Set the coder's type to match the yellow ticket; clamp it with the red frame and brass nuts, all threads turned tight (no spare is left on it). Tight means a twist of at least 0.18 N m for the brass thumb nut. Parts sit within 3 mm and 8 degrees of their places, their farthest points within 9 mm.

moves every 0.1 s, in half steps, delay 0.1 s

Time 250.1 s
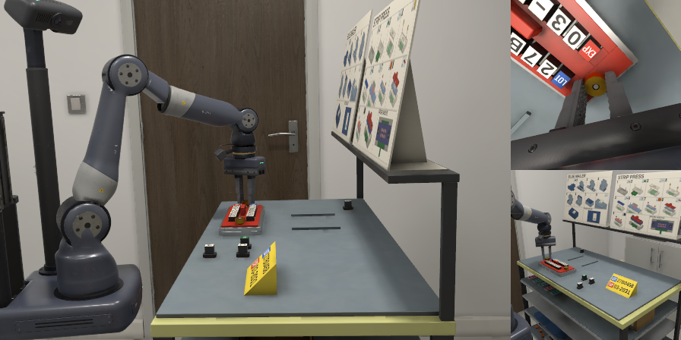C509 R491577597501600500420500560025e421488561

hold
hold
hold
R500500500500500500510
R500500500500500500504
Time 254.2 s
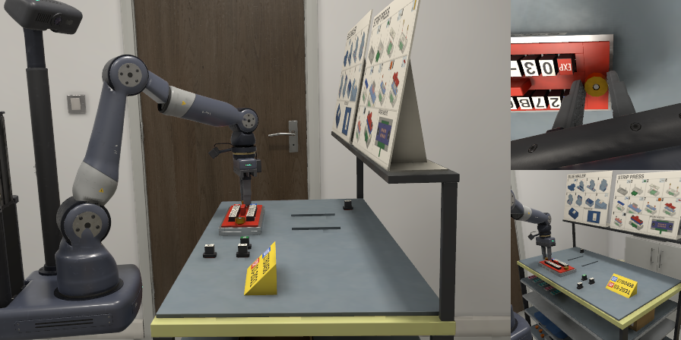C509 R491578597501600500479500598029e421488561

hold
hold
hold
hold
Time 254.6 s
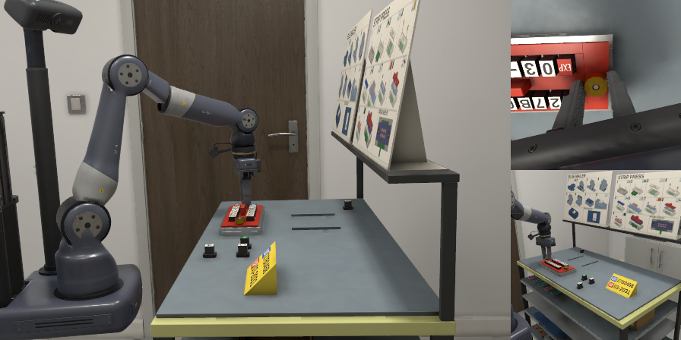C509 R491577597501600500480500598029e421488561

hold
hold
R501500498502500501491
R501500498502524501500
R501500498501568498500
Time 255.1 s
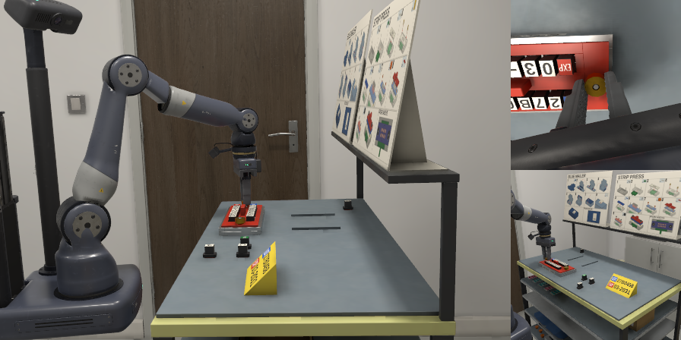C509 R491577597500600500482500598023e421488561

R501498498501598498500
R501498498501608498500
R501498498501610498500
R501498498501612498500
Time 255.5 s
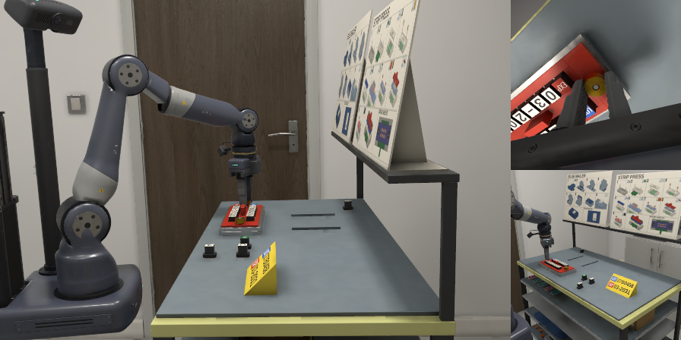C509 R491577597500600500550500586023e421488561

R499498497501612498500
R499498497501608498500
R499498497501610498500
R499500497500610500500
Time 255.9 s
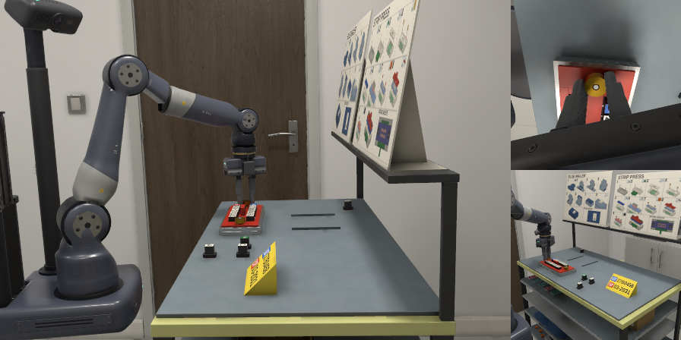C509 R491577597500600500598500522023e421488561

R499498497500610500500
R499498497500610500500
R499498497500612500500
R499498497500610500500
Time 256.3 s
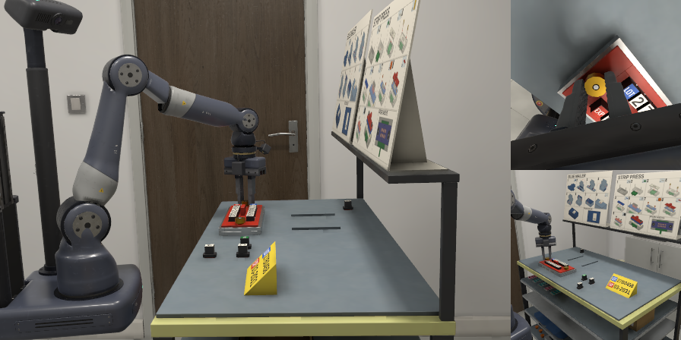C509 R491578597500600501582500443023e421488561

R499498497500610500500
R499498497500610500500
R499498497500608500500
R499500497500608500500
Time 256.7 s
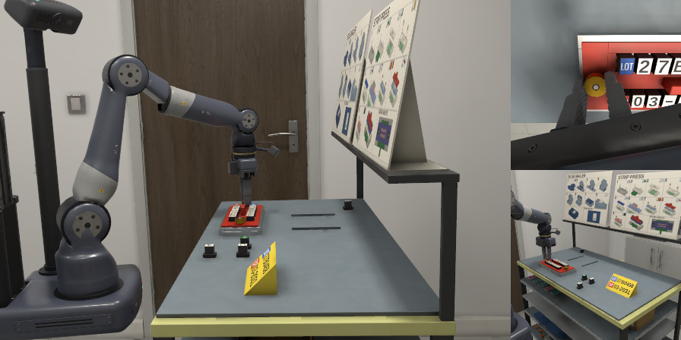C509 R491578597501600501513500401023e421488561

R498498499500610500500
R498498499500610500500
R498498499500608500500
R498498499500610500500
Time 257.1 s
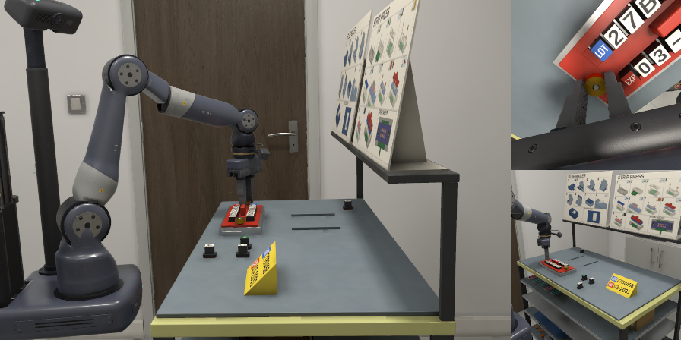C509 R491578597501600500437501422023e421488561

R498498499500610500500
R498498499500610500500
R498498499500610500500
R498498499502610501500
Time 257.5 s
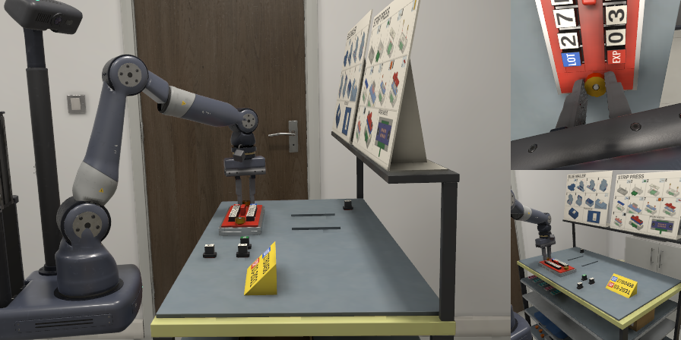C509 R491578597501600500400501493023e421488561

R498498499502610501500
R500498500502610501500
R500498500502584501500
R500498500500540500500
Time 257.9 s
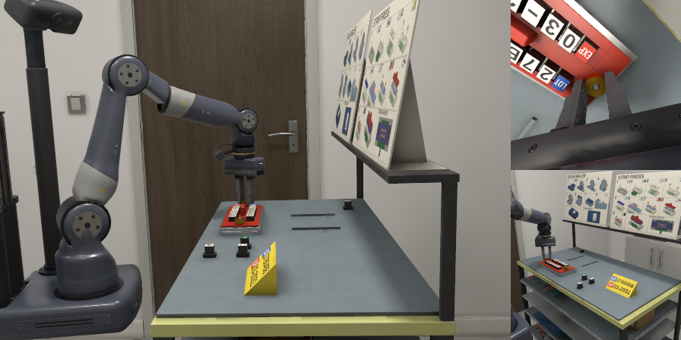C509 R491578597501600500426501567023e421488561

hold
hold
R501498498500500500510
R501498498502500501506
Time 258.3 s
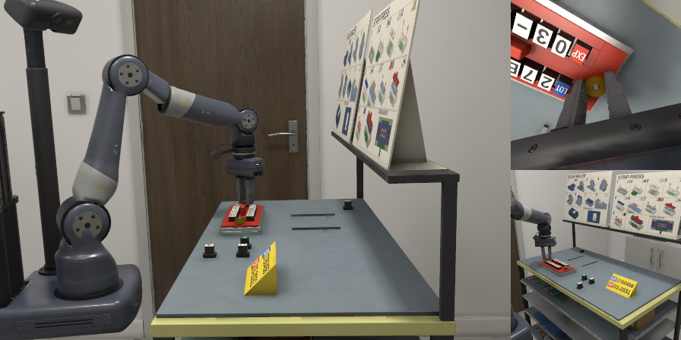C509 R491578597501600500433501574023e421488561

hold
R498500499
R498500499500492500500
R498500499499454497500
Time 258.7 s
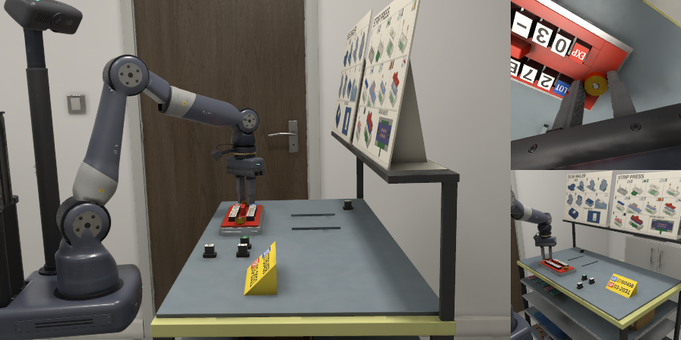C509 R491578597500600501433500574029e421488561

R499498497501414498500
R499498497500396500500
R499500497500390500500
R498500499500390500500
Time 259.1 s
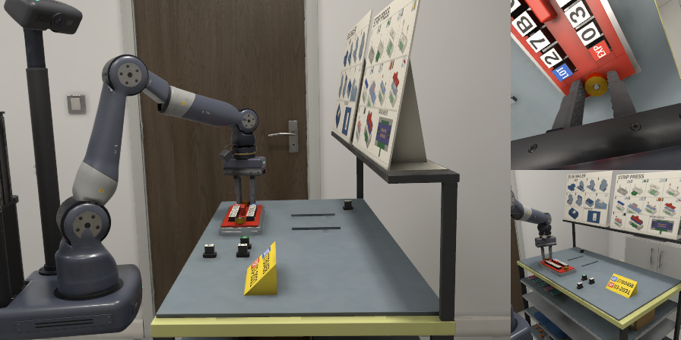C509 R491578597501600500405501530029e421488561

R498498499500390500500
R500498500500388500500
R500498500500390500500
R499500497500390500500
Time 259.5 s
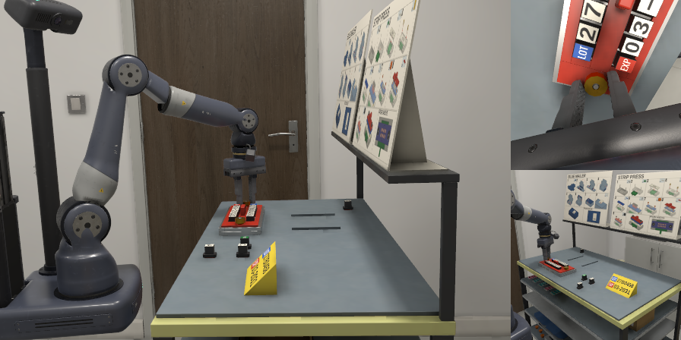C509 R491578597501600500419501442029e421488561

R499500497500390500500
R499498497500392500500
R498498499500392500500
R498498499500392500500
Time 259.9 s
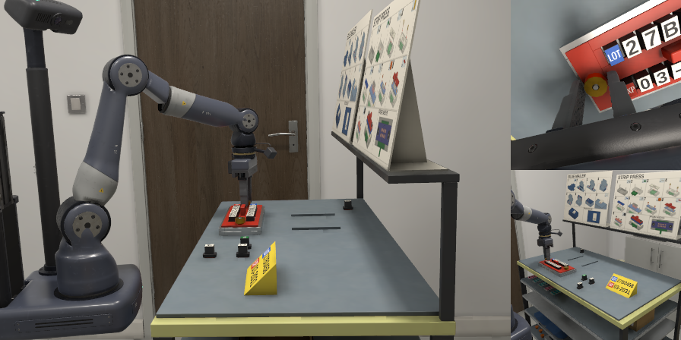C509 R491578597501600500488500401029e421488561

R498500499500390500500
R499500497500390500500
R499498497500390500500
R500498500500390500500
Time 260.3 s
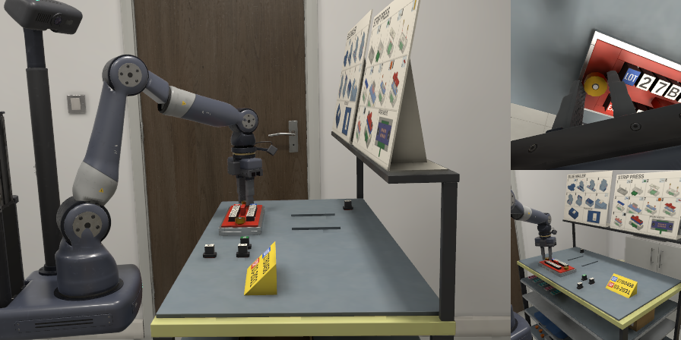C509 R491578597501600500565500424029e421488561

R500498500500392500500
R498500499500392500500
R499500497500388500500
R499498497500390500500
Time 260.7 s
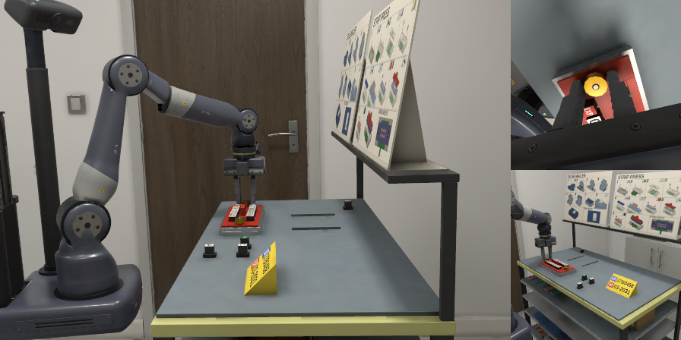C509 R491578597501600500600500495029e421488561

R499498497500390500500
R498498499501392498500
R498500499501392498500
R498500499500390500500
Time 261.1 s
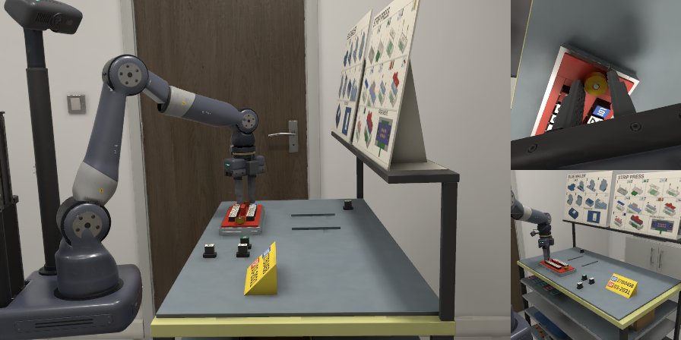C509 R491578597501600500571499570029e421488561

R501500498500390500500
R501498498500392500500
R498498499500398500500
R498498499500434500500
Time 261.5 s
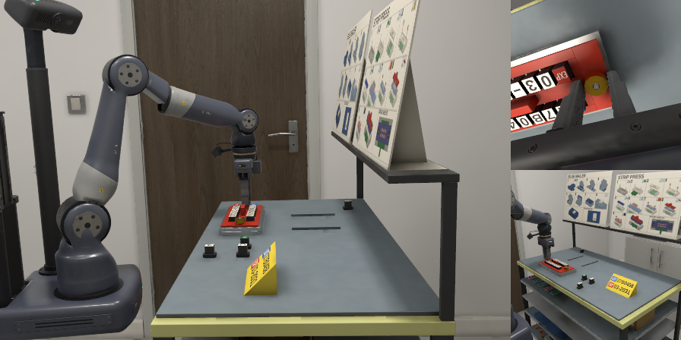C509 R491578597501600500498500600029e421488561

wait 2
R498500499500500500500
hold
R499500497500500500486
R501498498
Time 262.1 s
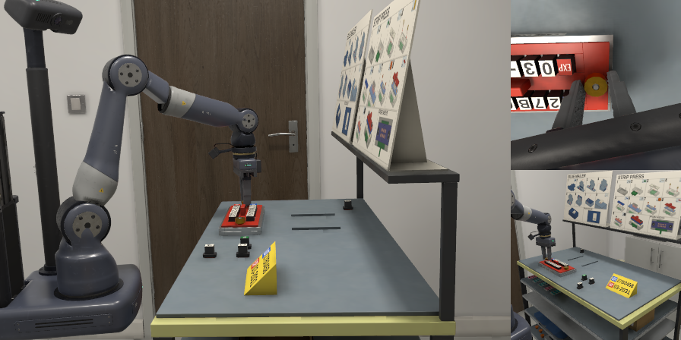C509 R491578597501600500479500598029e421488561

hold
hold
R501498498500508500500
R501498498500544500500
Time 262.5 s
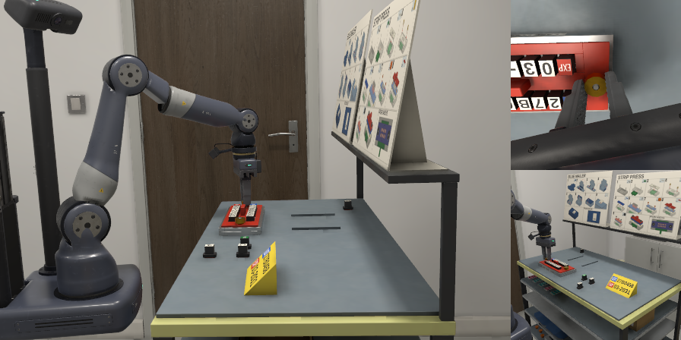C509 R491578597500600500479500598025e421488561

R501498498500584500500
R501498498500602500500
R501498498500606500500
R499498497500606500500
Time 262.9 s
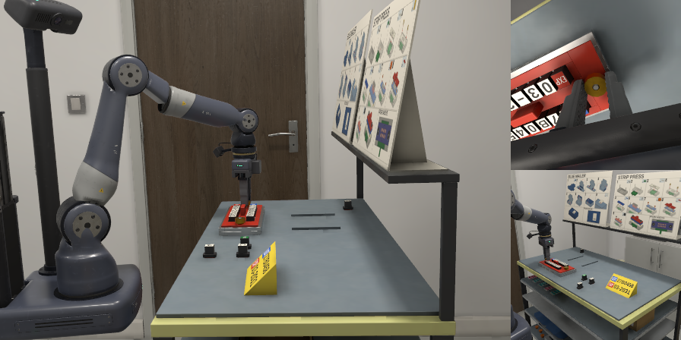C509 R491578597500600500530500595025e421488561

R499498497500606500500
R499498497500606500500
R499498497500606500500
R499498497500608500500
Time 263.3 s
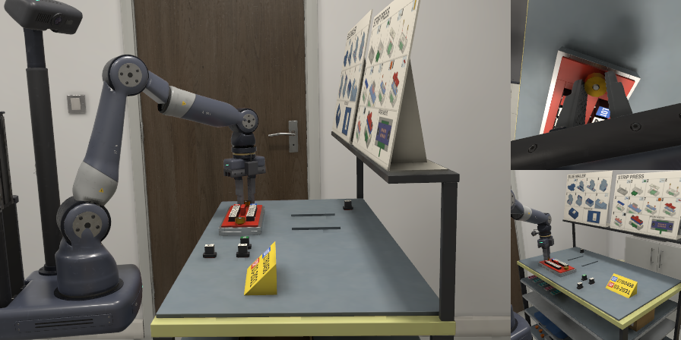C509 R491578597501600500589499546025e421488561

R499498497500606500500
R499498497500606500500
R499498497500604500500
R499498497500604500500
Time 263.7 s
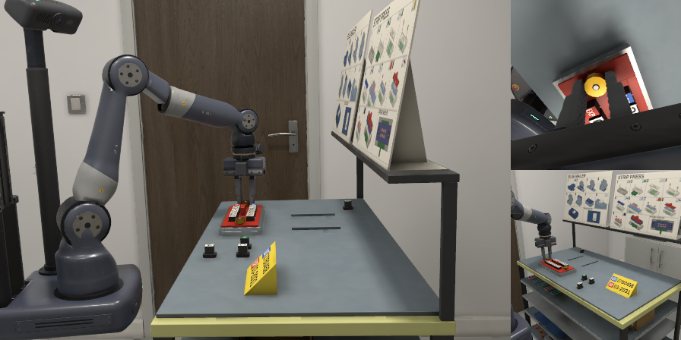C509 R491578597501600500595499469025e421488561

R499498497500608500500
R499498497500604500500
R499498497500604500500
R499498497500606500500
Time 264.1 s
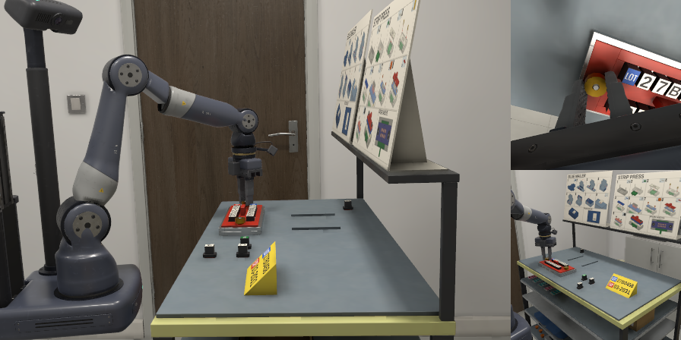C509 R491578597501600500545500411025e421488561

R499498497500608500500
R498498499500606500500
R498498499500604500500
R498498499500606500500
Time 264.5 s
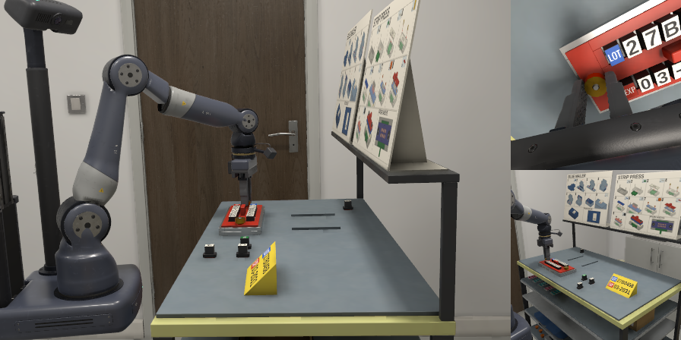C509 R491578597501600500478500403025e421488561

R498498499500606500500
R498498499500604500500
R498498499500606500500
R498498499500604500500
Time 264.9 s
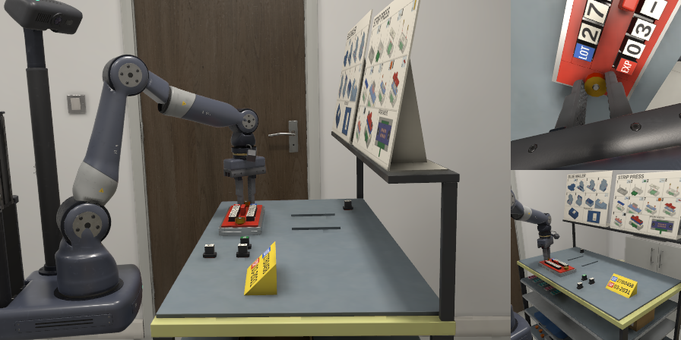C509 R491578597501600500410501456025e421488561

R498498499500602500500
R498498499500584500500
R498498499501562498500
R500498500501552498500
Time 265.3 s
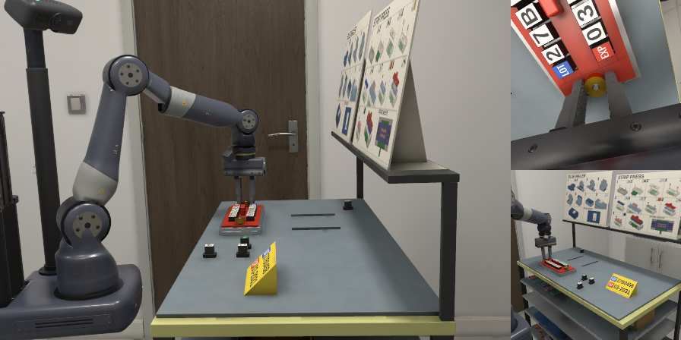C509 R491578597501600500404501526025e421488561

R500498500500550500500
R500498500501550498500
R500498500501546498500
R501498498500530500500
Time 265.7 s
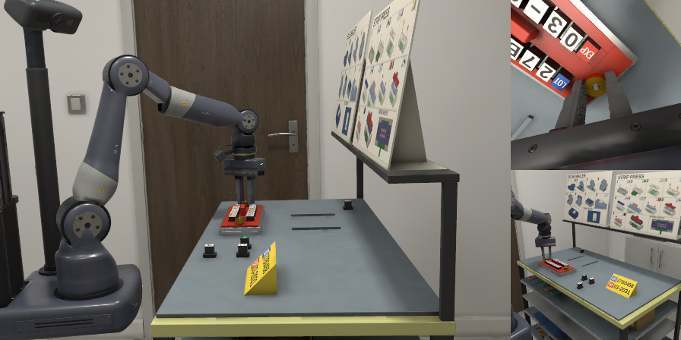C509 R491578597501600500420500561025e421488561

hold
hold
R500498500501500498510
R500498500501500498505
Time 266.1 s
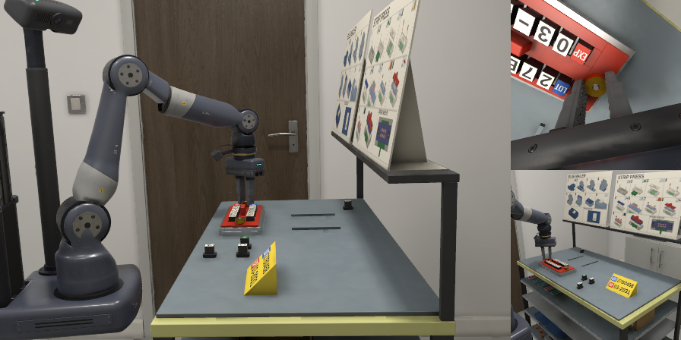C509 R491578597500600500429500571025e421488561

hold
R499500497
R499500497500492500500
R499500497500456500500
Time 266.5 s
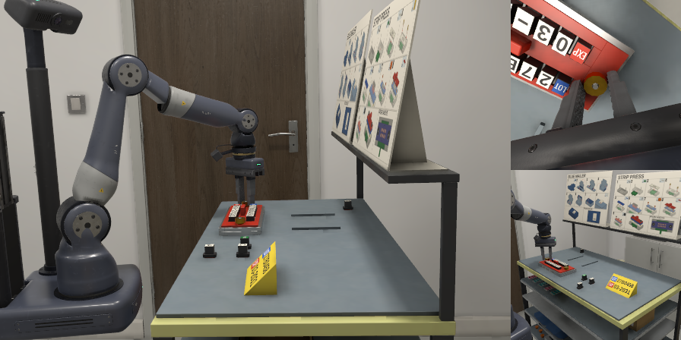C509 R491578597501600500429501571030e421488561

R498498499500418500500
R498498499500400500500
R499498497500396500500
R499500497500396500500
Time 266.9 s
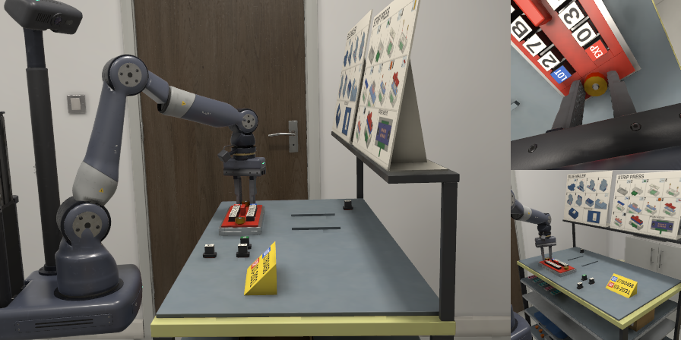C509 R491578597501600500404501527030e421488561

R498500499500396500500
R498498499500394500500
R501498498500402500500
R501498498500440500500
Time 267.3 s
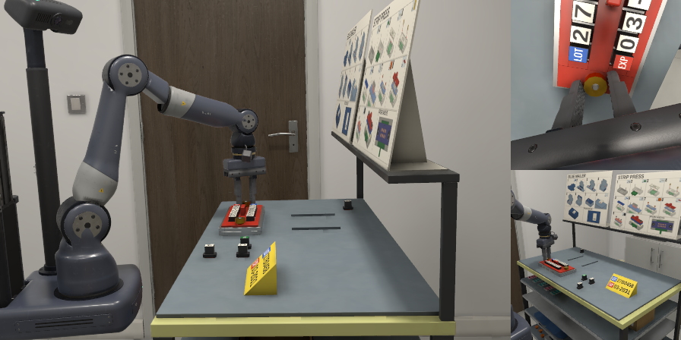C509 R491578597501600500413501451030e421488561

R498500499500478500500
R498500499500496500500
hold
R499498497500500500486
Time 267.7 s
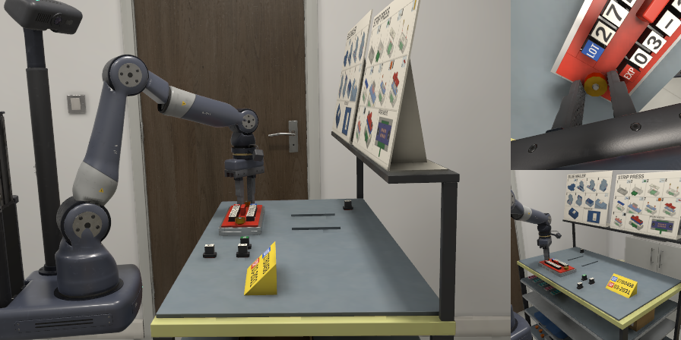C509 R491578597501600500429501429030e421488561

hold
hold
hold
R498498499500504500500
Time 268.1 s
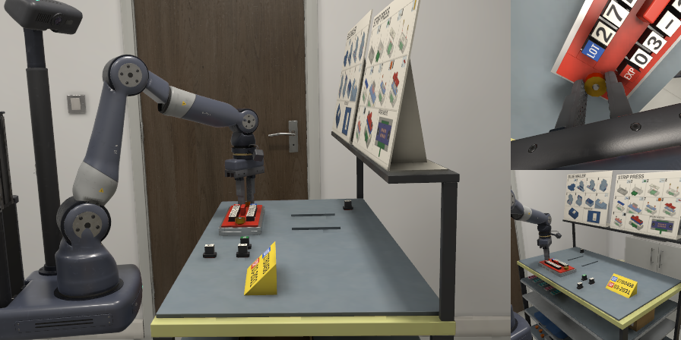C509 R491578597501600500429501429025e421488561

R498498499500522500500
R498498499500540500500
R498498499500548500500
R498498499500550500500
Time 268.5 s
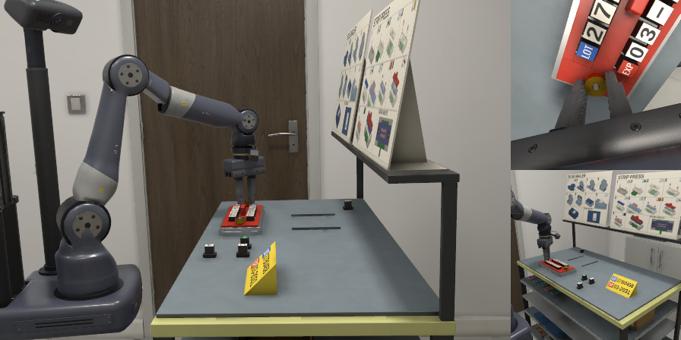C509 R491578597501600500417501444025e421488561

R501498498500538500500
R499498497500494500500
hold
hold
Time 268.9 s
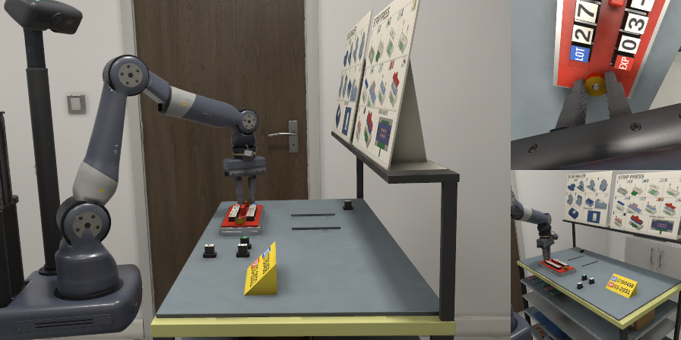C509 R491578597500600500411500455024e421488561

hold
hold
R498498499500498500510
R498498499500498500505
hold
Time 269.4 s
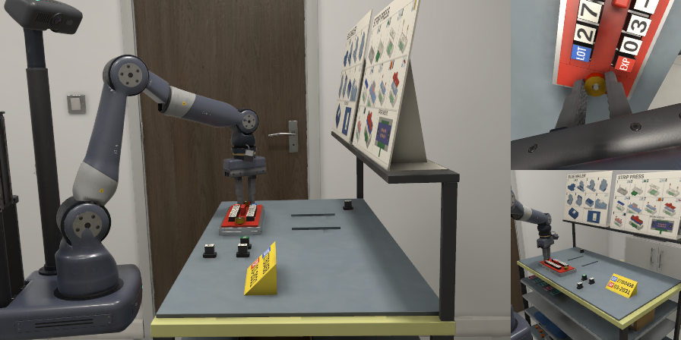C509 R491578597500600500411500454029e421488561

hold
hold
R499492497
R499484497
R498468499
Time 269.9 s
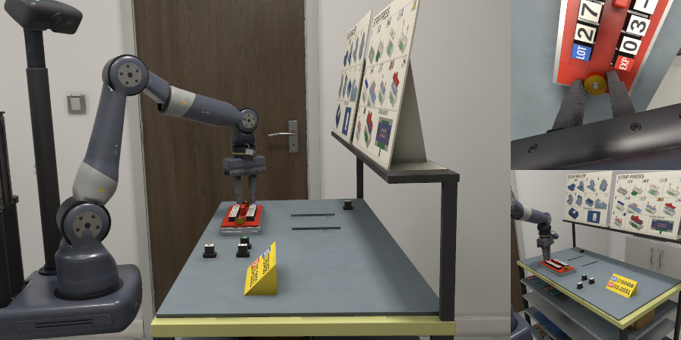C509 R491577597501600500412501453029e421488561

R498458499
R498470499
R499488497
hold
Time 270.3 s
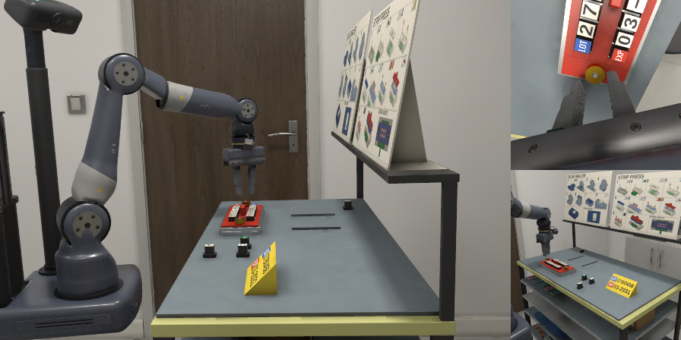C509 R491571597500600500412500453029e419487560

hold
R494484511500500500540
R488466521500500500540
R482448533500500500540
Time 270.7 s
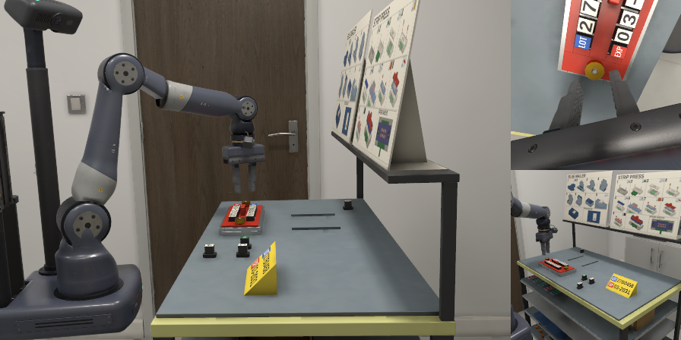C509 R490568598500600500412500453038e418487560

R478436540500500500540
R476430544500500500540
R477430542500500500540
R479436539502500501540
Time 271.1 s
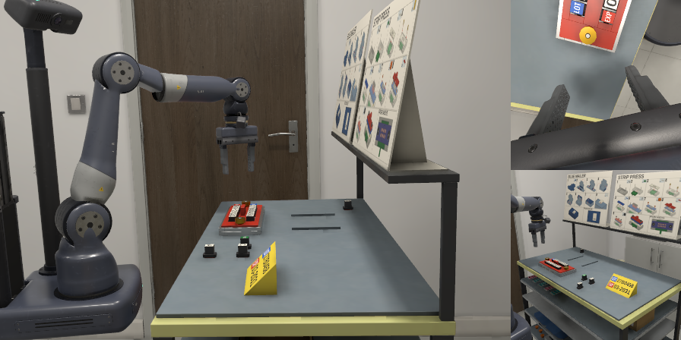C509 R485555607501600500411501454074e415486561

R482446533
R485460524500500500500
R489472517
R493486508
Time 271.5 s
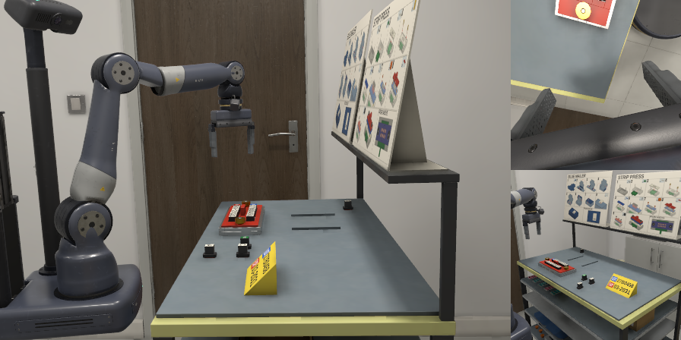C509 R482544614501600500411501453110e414487562

hold
hold
hold
hold
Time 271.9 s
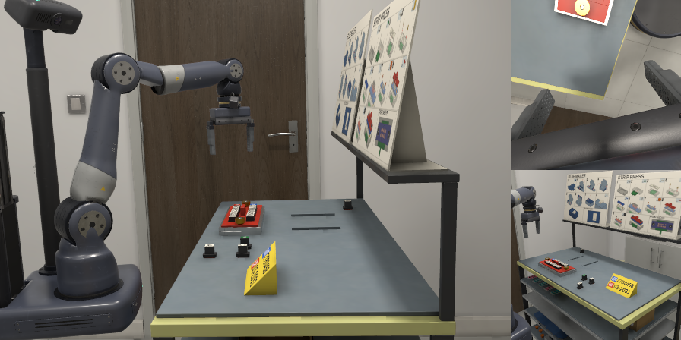C509 R481543615501600500412501453110e414487563

hold
hold
hold
hold
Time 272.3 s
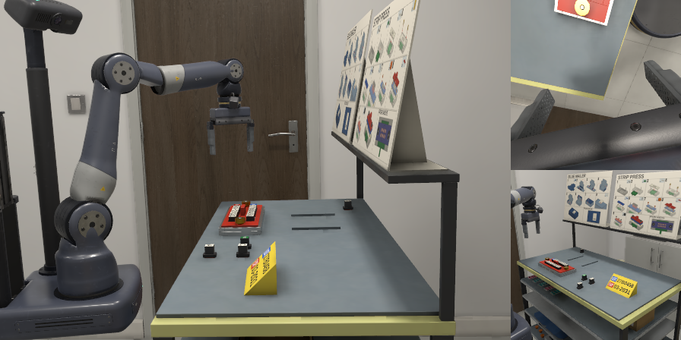C509 R481543615501600500412501453110e414487563

done
